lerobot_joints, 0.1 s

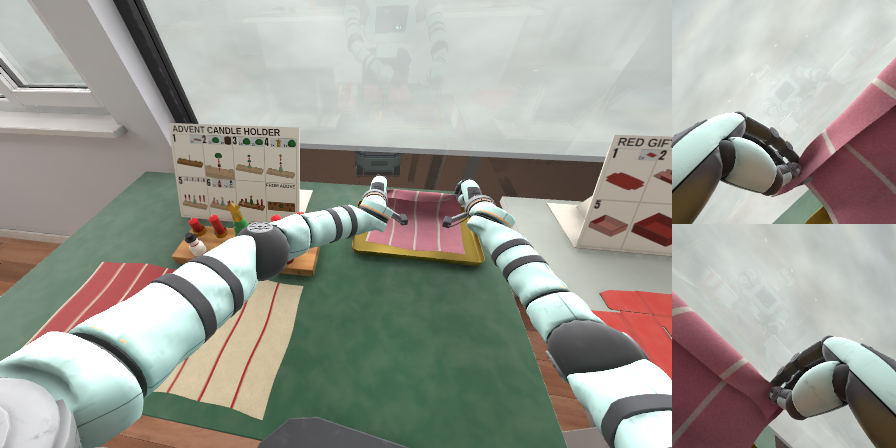R joints 61 17 -23 41 -9 -18 54, 792 -163 98, 62 6 -78, 78 7 63, 0, tips 14 38 102, 17 49 105, 3 47 104. L joints 76 15 -75 40 3 -52 115, 767 66 94, 62 6 -78, -78 -8 -62, 0, tips 15 -38 102, 20 -48 105, 4 -48 104. Torso joints 223. Base. Head 15 38. Camera 157 22 586, 66 21 -72, 26 -97 -4
{"right_j1.pos": 60.9, "right_j2.pos": 17.0, "right_j3.pos": -23.3, "right_j4.pos": 40.9, "right_j5.pos": -9.2, "right_j6.pos": -17.7, "right_j7.pos": 54.5, "right_grip.pos": 0, "right_thumb_x.pos": 13.7, "right_thumb_y.pos": 38.3, "right_thumb_z.pos": 101.9, "right_index_x.pos": 17.4, "right_index_y.pos": 49.0, "right_index_z.pos": 104.7, "right_middle_x.pos": 3.0, "right_middle_y.pos": 46.6, "right_middle_z.pos": 103.6, "left_j1.pos": 76.3, "left_j2.pos": 14.5, "left_j3.pos": -74.7, "left_j4.pos": 39.7, "left_j5.pos": 2.6, "left_j6.pos": -51.9, "left_j7.pos": 115.3, "left_grip.pos": 0, "left_thumb_x.pos": 15.1, "left_thumb_y.pos": -37.6, "left_thumb_z.pos": 102.3, "left_index_x.pos": 19.7, "left_index_y.pos": -48.4, "left_index_z.pos": 104.5, "left_middle_x.pos": 3.7, "left_middle_y.pos": -47.5, "left_middle_z.pos": 104.5, "t1.pos": 222.7, "forward.pos": 0.0, "left.pos": 0.0, "turn_left.pos": 0.0, "pan.pos": 15.1, "tilt.pos": 37.9}

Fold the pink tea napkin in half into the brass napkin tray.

{"right_j1.pos": 59.9, "right_j2.pos": 21.6, "right_j3.pos": -31.4, "right_j4.pos": 47.6, "right_j5.pos": 4.0, "right_j6.pos": -25.9, "right_j7.pos": 54.7, "right_grip.pos": 0, "right_thumb_x.pos": 15.7, "right_thumb_y.pos": 56.0, "right_thumb_z.pos": 92.8, "right_index_x.pos": 16.4, "right_index_y.pos": 33.7, "right_index_z.pos": 98.2, "right_middle_x.pos": 3.8, "right_middle_y.pos": 41.5, "right_middle_z.pos": 101.5, "left_j1.pos": 75.4, "left_j2.pos": 17.1, "left_j3.pos": -72.5, "left_j4.pos": 46.1, "left_j5.pos": 9.7, "left_j6.pos": -55.6, "left_j7.pos": 109.9, "left_grip.pos": 0, "left_thumb_x.pos": 16.0, "left_thumb_y.pos": -56.4, "left_thumb_z.pos": 92.5, "left_index_x.pos": 16.7, "left_index_y.pos": -34.7, "left_index_z.pos": 98.1, "left_middle_x.pos": 3.8, "left_middle_y.pos": -40.8, "left_middle_z.pos": 101.4, "t1.pos": 222.6, "forward.pos": 0.1, "left.pos": 0.0, "turn_left.pos": 0.0, "pan.pos": 15.2, "tilt.pos": 37.9}
